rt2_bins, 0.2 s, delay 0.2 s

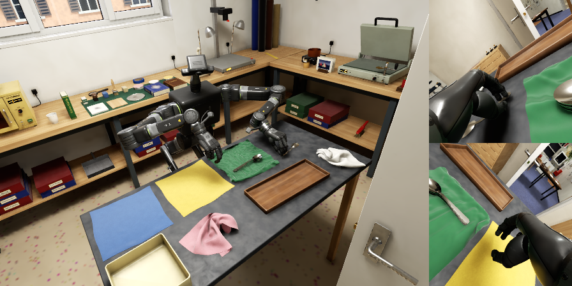R 500 -207 111, 0 0 -100, 99 16 0, 30, tips 15 24 124, 24 69 125, 6 69 125, -10 40 66, -21 39 59. L 599 155 24, 47 2 -88, -88 -6 -47, 6, tips 15 -37 124, 24 -58 126, 6 -58 125, -10 -40 60, -21 -40 55. Base. Camera 1319 -738 823, -70 46 -54, 59 80 -8

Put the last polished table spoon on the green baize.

0 128 128 128 128 128 128 176 128 128 128 128 128 128 128 128 128 128 128 128 128 128 128 131 128 132 118 141 129 189 129 128 128 128 128 128 128 128 128 128 128 129 128 128 128 128 128 128
